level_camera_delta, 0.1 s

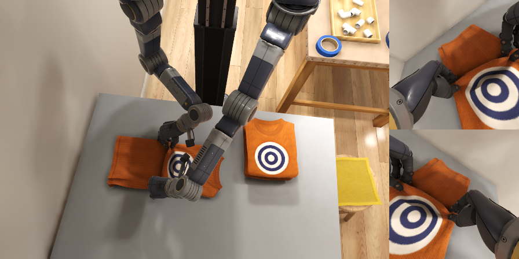R -116 1091 386, -5 98 -20, -100 -4 6, 2, tips 17 38 125, 22 54 127, 5 56 125, -12 47 122, -28 49 109. L -137 1092 228, 2 99 12, 99 0 -13, 2, tips 15 -39 124, 21 -55 127, 5 -55 125, -12 -47 122, -28 -49 109. Base. Camera 1890, -1 92 39, 100 1 0

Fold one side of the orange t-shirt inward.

R501499500500500500498t505546472i495469484m500489495r500500500l500500500 L501499501500500500498t506457474i497528486m500512494r500499500l500499500 B500500500
